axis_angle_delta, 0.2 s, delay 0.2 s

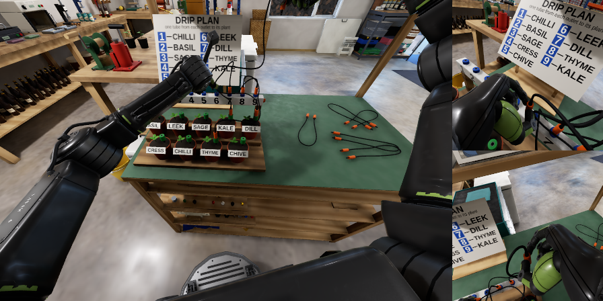R 626 -286 447, 40 50 -77, 64 -75 -15, 2, tips 19 33 107, 20 56 108, 6 45 63, -10 43 56, -22 42 51. L 680 -87 223, 46 -60 -66, -79 -61 0, 2, tips 18 -34 107, 19 -57 109, 7 -45 63, -10 -43 56, -22 -42 51. Base. Camera 101 -18 492, 65 -14 -74, -21 -98 0

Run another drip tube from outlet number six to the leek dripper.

right position: 0.0 -0.1 0.0; rotation: 0.89 0.45 -0.06 0.1; gripper: 0.0; thumb: 0.1 0.6 -0.2; index: 0.0 -0.9 -0.6; middle: 0.0 -0.1 0.0; ring: 0.0 -0.1 0.0; little: 0.0 0.0 0.1
left position: 0.6 -0.6 -0.7; rotation: 0.79 0.53 -0.31 1.6; gripper: 0.0; thumb: 0.1 -0.9 -0.4; index: 0.1 0.9 -0.5; middle: 0.0 0.0 0.0; ring: 0.0 0.0 0.0; little: 0.0 0.0 -0.1
base: 0.0 0.0 0.0
